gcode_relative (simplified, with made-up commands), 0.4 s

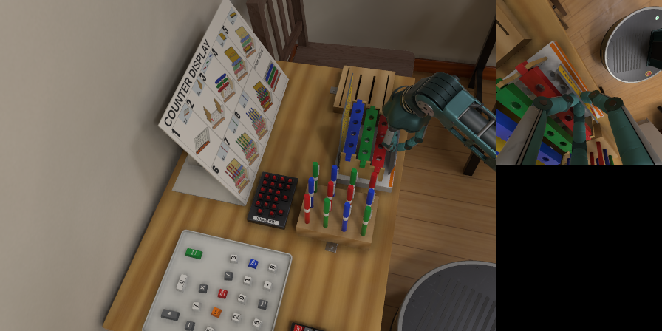R 434 -86 61, 5 6 -100, -74 68 1, 1, tips 0 -8 151, 9 5 153, -6 3 152. Base. Camera 261 578 936, 40 -41 -82, -81 -58 -11

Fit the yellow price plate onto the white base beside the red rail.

G91 G1 X0.0 Y-0.1 Z0.9 A0.0 B0.0 C0.0 S2.1
M100 (thumb) 0.0 -12.3 4.8
M100 (index) 16.6 9.2 7.9
M100 (middle) -15.0 8.4 7.2
